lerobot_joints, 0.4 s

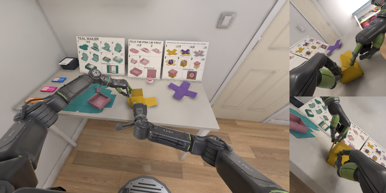R joints 44 8 -81 96 -17 -75 77, 493 97 821, 45 10 -89, 87 17 46, 0, tips 33 78 94, 29 110 121, 6 40 64, -10 37 59, -22 37 54. L joints 62 39 -63 61 119 -62 -70, 583 172 874, 5 -31 -95, -27 91 -32, 0, tips 15 -41 124, 23 -51 126, 5 -52 125, -10 -42 56, -22 -42 51. Torso joints 403. Base. Head 6 46. Camera 102 10 1373, 69 7 -72, 10 -99 0
{"right_j1.pos": 43.7, "right_j2.pos": 8.1, "right_j3.pos": -80.5, "right_j4.pos": 96.1, "right_j5.pos": -17.3, "right_j6.pos": -74.6, "right_j7.pos": 77.0, "right_grip.pos": 0, "right_thumb_x.pos": 33.1, "right_thumb_y.pos": 77.6, "right_thumb_z.pos": 94.1, "right_index_x.pos": 29.1, "right_index_y.pos": 110.3, "right_index_z.pos": 121.4, "right_middle_x.pos": 5.7, "right_middle_y.pos": 40.4, "right_middle_z.pos": 63.8, "right_ring_x.pos": -10.1, "right_ring_y.pos": 37.3, "right_ring_z.pos": 58.6, "right_little_x.pos": -22.0, "right_little_y.pos": 37.5, "right_little_z.pos": 54.3, "left_j1.pos": 62.5, "left_j2.pos": 38.7, "left_j3.pos": -63.3, "left_j4.pos": 61.2, "left_j5.pos": 119.2, "left_j6.pos": -61.8, "left_j7.pos": -70.2, "left_grip.pos": 0, "left_thumb_x.pos": 14.5, "left_thumb_y.pos": -41.3, "left_thumb_z.pos": 123.7, "left_index_x.pos": 23.4, "left_index_y.pos": -50.6, "left_index_z.pos": 125.7, "left_middle_x.pos": 5.2, "left_middle_y.pos": -52.2, "left_middle_z.pos": 124.5, "left_ring_x.pos": -10.0, "left_ring_y.pos": -42.5, "left_ring_z.pos": 56.1, "left_little_x.pos": -21.9, "left_little_y.pos": -42.0, "left_little_z.pos": 50.9, "t1.pos": 402.9, "forward.pos": 0.0, "left.pos": 0.0, "turn_left.pos": 0.0, "pan.pos": 5.9, "tilt.pos": 46.0}

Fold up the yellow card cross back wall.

{"right_j1.pos": 43.3, "right_j2.pos": 6.6, "right_j3.pos": -79.7, "right_j4.pos": 89.6, "right_j5.pos": -15.5, "right_j6.pos": -70.0, "right_j7.pos": 77.1, "right_grip.pos": 0, "right_thumb_x.pos": 33.3, "right_thumb_y.pos": 78.3, "right_thumb_z.pos": 94.7, "right_index_x.pos": 29.3, "right_index_y.pos": 111.6, "right_index_z.pos": 120.4, "right_middle_x.pos": 5.7, "right_middle_y.pos": 40.5, "right_middle_z.pos": 63.7, "right_ring_x.pos": -10.2, "right_ring_y.pos": 37.3, "right_ring_z.pos": 58.3, "right_little_x.pos": -21.9, "right_little_y.pos": 37.5, "right_little_z.pos": 54.7, "left_j1.pos": 62.2, "left_j2.pos": 38.5, "left_j3.pos": -63.5, "left_j4.pos": 60.9, "left_j5.pos": 119.1, "left_j6.pos": -61.7, "left_j7.pos": -70.5, "left_grip.pos": 0, "left_thumb_x.pos": 20.7, "left_thumb_y.pos": -75.0, "left_thumb_z.pos": 104.9, "left_index_x.pos": 18.0, "left_index_y.pos": -32.2, "left_index_z.pos": 117.1, "left_middle_x.pos": 4.8, "left_middle_y.pos": -36.9, "left_middle_z.pos": 115.4, "left_ring_x.pos": -10.2, "left_ring_y.pos": -42.7, "left_ring_z.pos": 56.0, "left_little_x.pos": -21.4, "left_little_y.pos": -41.6, "left_little_z.pos": 51.1, "t1.pos": 402.7, "forward.pos": 0.0, "left.pos": -0.1, "turn_left.pos": 0.0, "pan.pos": 5.9, "tilt.pos": 46.0}
